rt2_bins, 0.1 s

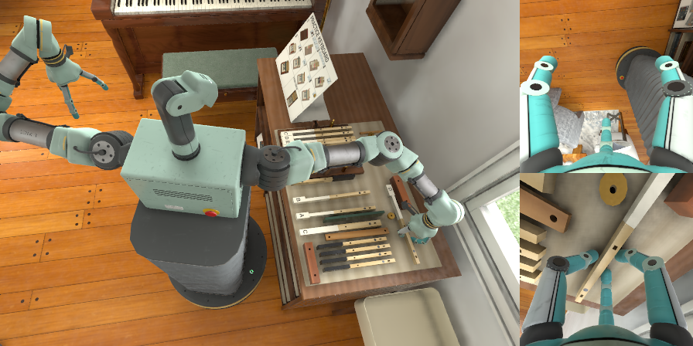R 35 -773 25, 0 0 -100, 23 -97 0, 29, tips 0 -22 147, 19 11 146, -19 11 147. L 289 453 301, 0 0 -100, 64 -76 0, 142, tips 0 82 147, 71 -41 147, -71 -41 147. Base. Camera -346 -190 1082, 47 1 -88, 11 -99 5

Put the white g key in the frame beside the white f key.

0 128 128 128 128 128 128 237 128 134 128 122 125 128 134 125 128 128 128 128 128 128 128 0 128 128 128 128 128 128 128 128 128 128 128 128
